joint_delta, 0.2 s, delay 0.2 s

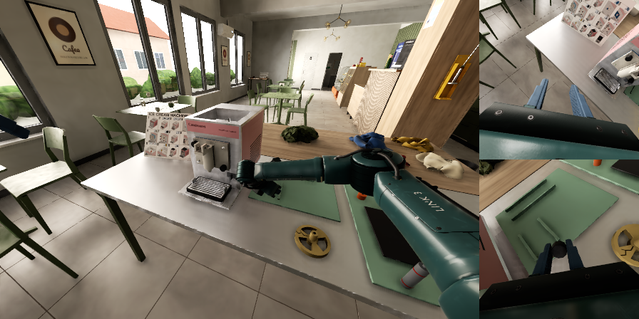R joints 88 28 -105 86 -129 100 126, 569 -254 107, 33 -64 -69, -90 -43 -3, 27. L joints 148 67 -119 100 -85 76 30, 511 381 412, 64 0 -77, 0 -100 0, 43. Torso joints 374. Base. Camera 118 -18 526, 85 -18 -50, -20 -98 0

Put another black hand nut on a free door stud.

R499501500498499497498473 L498496499498500499502500 B435529598
